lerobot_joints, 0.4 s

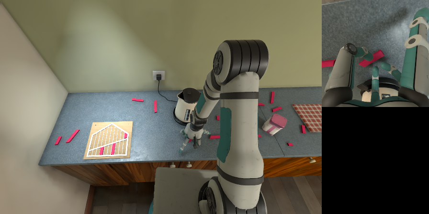R joints -4 42 130 -5 7 -26, 425 26 23, 1 -1 -100, 82 57 1, 27, tips 0 -22 133, 110 -35 132, 12 18 133, -13 17 133, -112 -36 130. Torso joints 868. Base. Camera 16 191 905, 58 3 -81, 6 -100 0
{"j1.pos": -4.4, "j2.pos": 42.3, "j3.pos": 129.8, "j4.pos": -4.9, "j5.pos": 7.0, "j6.pos": -25.8, "grip.pos": 17, "thumb_x.pos": 0.0, "thumb_y.pos": -21.7, "thumb_z.pos": 133.0, "index_x.pos": 109.6, "index_y.pos": -35.3, "index_z.pos": 132.2, "middle_x.pos": 12.4, "middle_y.pos": 17.5, "middle_z.pos": 132.9, "ring_x.pos": -12.6, "ring_y.pos": 17.3, "ring_z.pos": 132.9, "little_x.pos": -111.7, "little_y.pos": -36.3, "little_z.pos": 130.3, "t1.pos": 868.3, "forward.pos": 0.0, "left.pos": 0.0, "turn_left.pos": 0.0}

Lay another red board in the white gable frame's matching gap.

{"j1.pos": -4.6, "j2.pos": 43.4, "j3.pos": 129.2, "j4.pos": -6.3, "j5.pos": 6.6, "j6.pos": -24.2, "grip.pos": 17, "thumb_x.pos": 0.0, "thumb_y.pos": -21.0, "thumb_z.pos": 133.0, "index_x.pos": 113.4, "index_y.pos": -36.6, "index_z.pos": 128.0, "middle_x.pos": 12.5, "middle_y.pos": 17.0, "middle_z.pos": 132.9, "ring_x.pos": -12.4, "ring_y.pos": 17.2, "ring_z.pos": 132.8, "little_x.pos": -113.7, "little_y.pos": -36.9, "little_z.pos": 128.2, "t1.pos": 868.3, "forward.pos": -0.1, "left.pos": 0.1, "turn_left.pos": 0.0}
